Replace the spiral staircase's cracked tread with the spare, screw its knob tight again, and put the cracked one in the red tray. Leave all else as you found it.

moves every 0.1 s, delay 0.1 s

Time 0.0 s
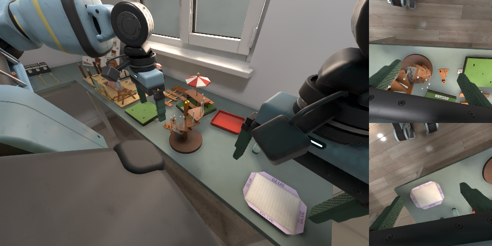C542 R534554272500600500438500578110e587510216 L473564331500600500437500577110e396511324 E551542

hold
R500497500e501503502 L500497500
R500491500e501506505 L500491500e499492499
R500483500e500503506 L500483500e499486499
R500476499e499498506 L500476500e499481498
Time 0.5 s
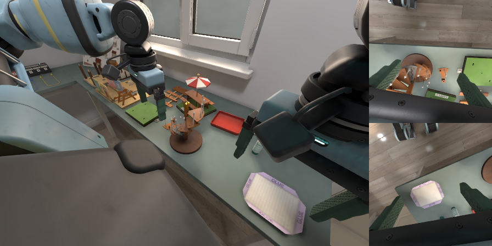C542 R535553272500600500438500578110e587513218 L474563332500600500437501577110e397511324 E551542

R500477500501500499500e498494504 L500477500e499480498
R500483500e498492503 L500483499500500500500e499483499
R500483500e498490502 L500483500e499483500
R500482500e498489502 L500482500e499482500
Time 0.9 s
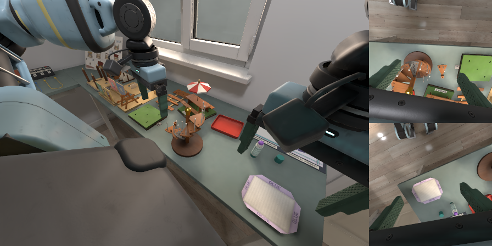C542 R536551273501600501438500578110e588519221 L475561333500600500437500577110e398511324 E551542

R500482500e498488501 L500482500e499481499
R500483500e498489501 L500483500e499481499
R500483500e497490502 L500483500e500480500
R500487500499500501500e498491501 L501486500e500480501
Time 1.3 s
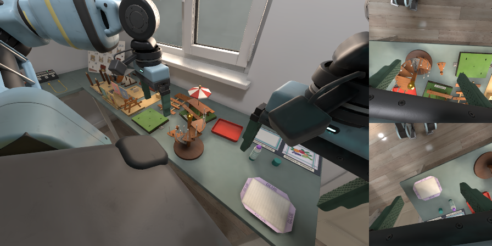C542 R538552275501600501438500578110e589523223 L477562335500600500437500577110e400511326 E551542

Re499498501 Le501487502
hold
R500501501 L500502500
hold
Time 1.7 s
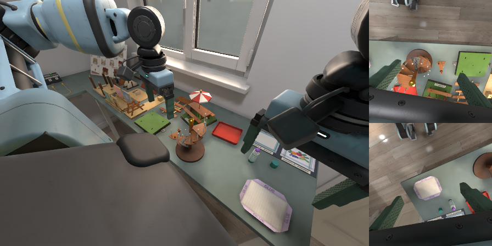C542 R540555276500600500438500578110e590527224 L479565336500600500437500577110e402511328 E551542

hold
hold
B500501500
B500504501
R500500500 B501508502
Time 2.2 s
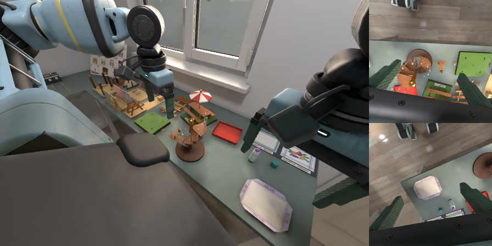C542 R540555276500600500438500578110e590527225 L479565336500600500437500577110e402511328 E551542

B501511502
B501515503
B501518503
B501521504
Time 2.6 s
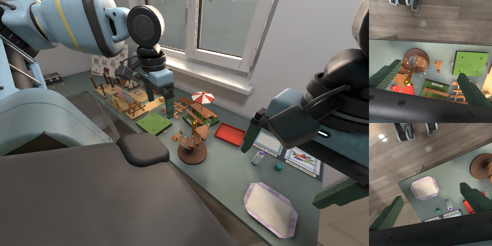C542 R540555276500600500438500578110e590527225 L479565336500600500437500577110e402511328 E551542

B502524505
B502526506
L500500501 B502529506
B502531506
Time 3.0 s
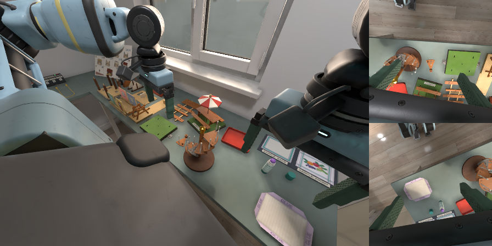C542 R540555276500600500438500578110e590527225 L479565336500600500437500577110e402511328 E551542

B502533506
B502535507
B503537507
B503538507
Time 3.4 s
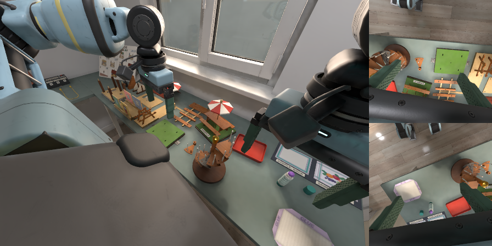C542 R540555276500600500438500578110e590527225 L479565336500600500437500577110e402511328 E551542

B503538507
B502539508
B502539508
B502539508
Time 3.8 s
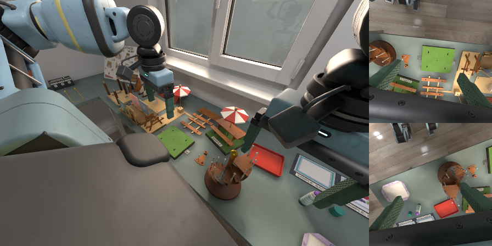C542 R540555276500600500438500578110e590527224 L479565336500600500437500577110e402511327 E551542

B503538508
B503537508
B503536507
B502536507
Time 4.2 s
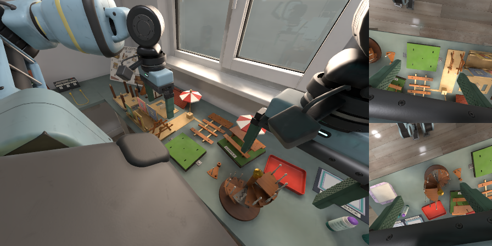C542 R540555276500600500438500578110e590527224 L479565336500600500437501577110e402511327 E551542

B502535507
B502532506
B502530506
B502527505
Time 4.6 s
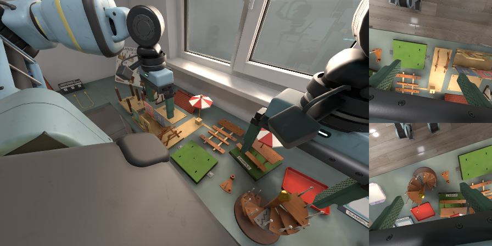C542 R540555276500600500438500578110e590527224 L479565336501600500437501577110e402511327 E551542

B502525505
B502522504
B501519504
B501516503
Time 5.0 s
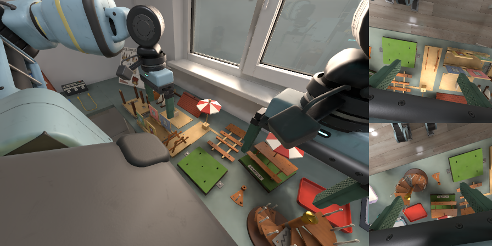C542 R540555276500600500438500578110e590527224 L479565336501600500437501577110e402511327 E551542

B501513503
B501510502
B500506501
hold
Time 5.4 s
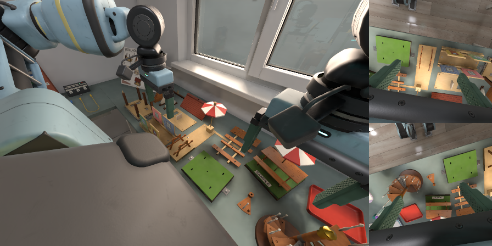C542 R540555276500600500438500578110e590527224 L479565336500600500437501577110e402511327 E551542

hold
hold
hold
hold
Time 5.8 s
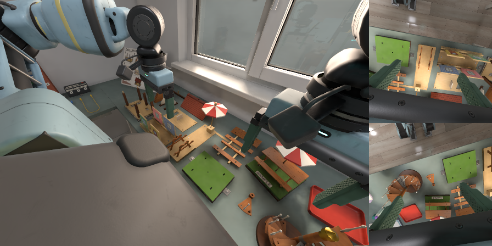C542 R540555276500600500438500578110e590527225 L479565336500600500437500577110e402511328 E551542

hold
hold
E499500
E487501
E463504
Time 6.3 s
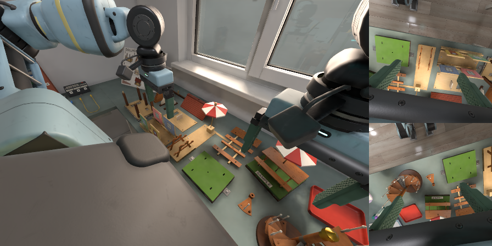C542 R540555276500600500438500578110e590527225 L479565336500600500437500577110e402511328 E551542

E432508
E400512
E374515
E355517
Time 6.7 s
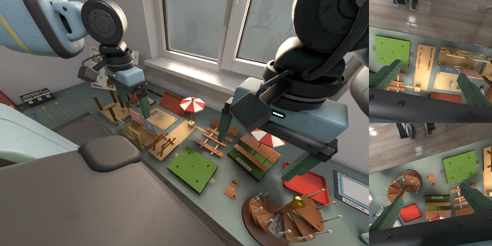C544 R527554285500600500421500562110e588526246 L454564328500600500420500560110e381510302 E538544

E347518
E349518
E362516
E383513
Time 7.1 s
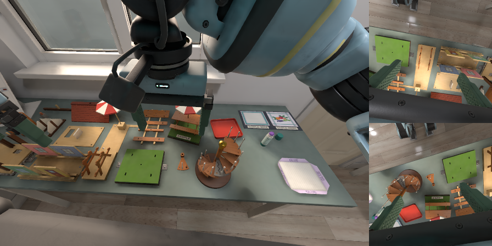C548 R488553291500600500400500502110e560524296 L403562282500600500400500501110e360509217 E501548

E412510
E447506
hold
hold
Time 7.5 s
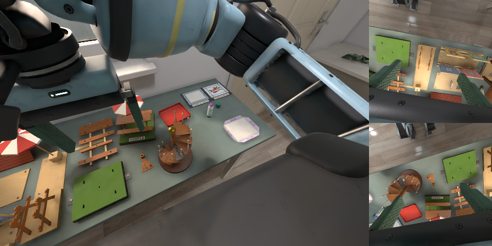C551 R463552281500600500408500460110e525523316 L389561237500600500409500458110e378508161 E476551

hold
hold
hold
hold
R501500501500506500460e505491500
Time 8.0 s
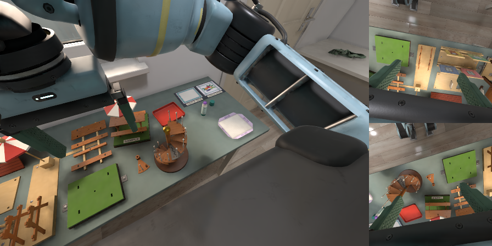C551 R461552280500600500410500457110e523523317 L389561234500600500410500456110e380507157 E474551

R502500503500513500460e512482501
R505500505500523500460e518470499
R506499506500533500460e522464497
R507500508500538500460e518475498
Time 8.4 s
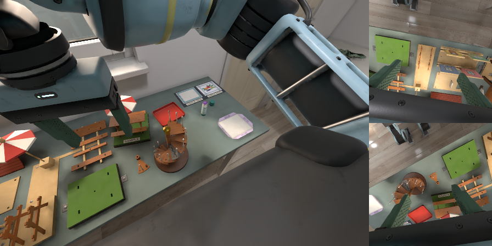C551 R463552281500600500402500482073e527515317 L389561233500600500410500456110e380507157 E474551

R507499508500539500472e514486500
R507500508500539500500e513491501
R507500509500540500500e512491500
R507500508500539500500e513491500
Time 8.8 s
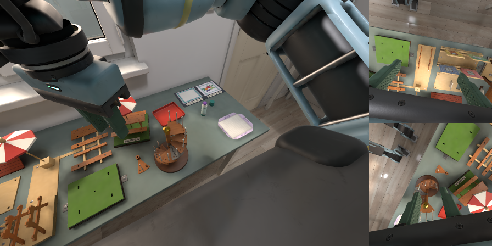C551 R466552285500600500408500540038e534507316 L389562234500600500410501456110e380507157 E474551

R507500508500539500500e512490499
R507500508500540500500
R507500508500540500500e511495501
R507500508500539500500e510497501
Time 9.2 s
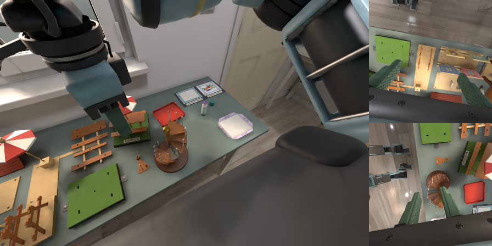C551 R469552288500600500446500584038e539503316 L389561234500600500410500456110e380508157 E474551

R507500508500539500500e511493499
R507500508500540500500
R507499508500540500500
R507500509500540500500
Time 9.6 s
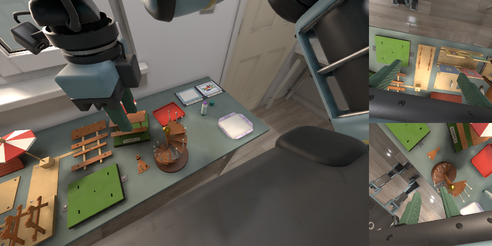C551 R472552292500600500503500600038e544501316 L389561234500600500410500456110e380507157 E474551

R507500508500539500500
R507500508500539500500
R507500508500539500500e511488494
R507501508500539500500e510488494
